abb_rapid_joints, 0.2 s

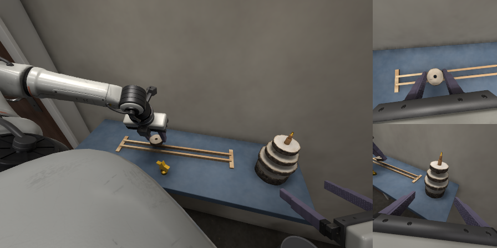R joints 27 23 -33 110 -127 62 -16, 516 10 98, 44 73 -53, 86 -52 0, 128. L joints 56 105 -75 133 -121 65 81, 336 483 63, 31 26 -92, 65 -76 0, 52. Torso joints 387. Base. Head 49 40. Camera 126 64 516, 51 58 -64, 75 -66 0
T_ROB_R: MoveAbsJ [26.6,23.2,-32.6,110.4,-127.0,61.6,-16.1], vmax, fine, tool0;
T_ROB_R: g_MoveTo 128.0;
T_ROB_L: MoveAbsJ [55.6,104.6,-74.7,133.5,-121.4,65.2,80.9], vmax, fine, tool0;
T_ROB_L: g_MoveTo 52.3;
Set_torso [387.2];
Set_base [0.0,0.0,0.0];
Set_head [48.8,40.0];

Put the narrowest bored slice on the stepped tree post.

T_ROB_R: MoveAbsJ [26.7,23.2,-32.6,110.4,-127.0,61.6,-16.1], vmax, fine, tool0;
T_ROB_L: MoveAbsJ [57.6,102.4,-69.9,134.6,-117.3,70.9,78.9], vmax, fine, tool0;
T_ROB_L: g_MoveTo 42.4;
Set_base [-0.1,0.0,0.0];
